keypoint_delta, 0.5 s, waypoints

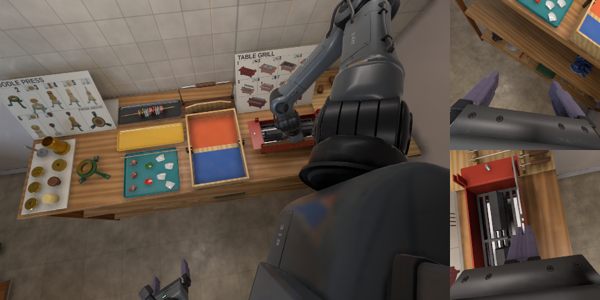R 322 782 360, 48 87 8, 16 0 -99, 3. L -180 751 -146, -24 84 49, 85 -6 52, 94. Base. Head -69 69. Camera 933, 0 93 36, 100 0 0

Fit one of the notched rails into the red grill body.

R498503500499500520505500483 L500500500 B500500500
